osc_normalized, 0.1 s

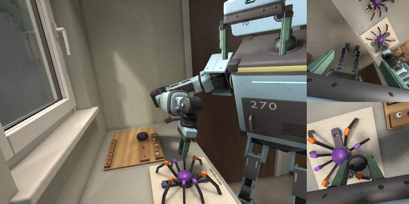R 377 -289 882, 18 -15 -97, -66 -75 0, 41. L 431 -33 1272, 0 0 -100, 0 -100 0, 110. Base. Camera 888 70 1290, -69 -68 -27, -67 73 -12

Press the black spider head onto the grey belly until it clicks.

[0.015, 0.130, -0.002, 0.000, 0.000, 0.000, 0.43, 0.000, 0.000, 0.000, 0.000, 0.000, 0.000, -1.00, 0.000, 0.000, 0.000]
